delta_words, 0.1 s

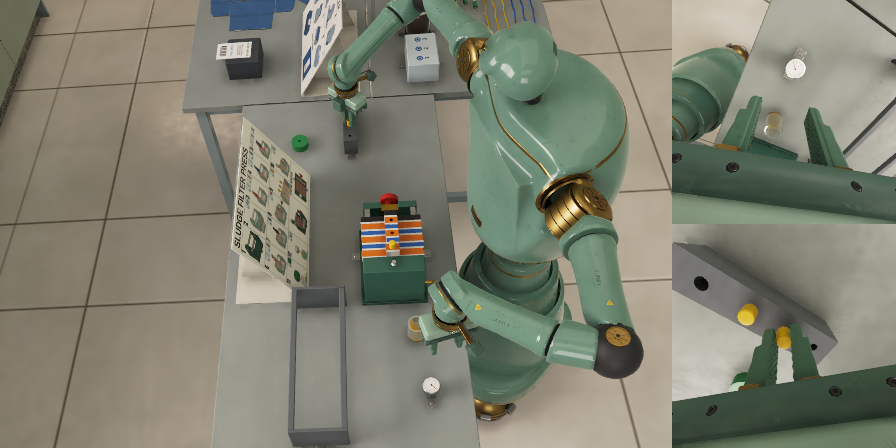R -70 1501 1440, 1 100 2, 72 0 -70, 15. L 132 1345 631, 0 100 -1, -96 -1 -27, 46. Base. Camera 1584, -6 81 58, 100 7 0

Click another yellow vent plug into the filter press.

R right 2 up 36 near 14 tipaway 0 close 15 L right 0 B500500500
